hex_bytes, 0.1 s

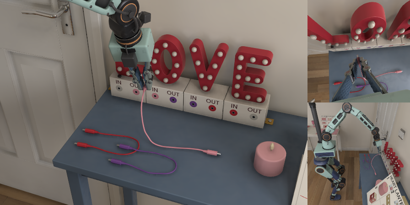R -45 689 952, 15 94 29, 98 -9 -20, 11. Camera 817, -2 62 78, 100 3 0

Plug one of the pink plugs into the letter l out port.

7DA7518CD8257E5886FFF
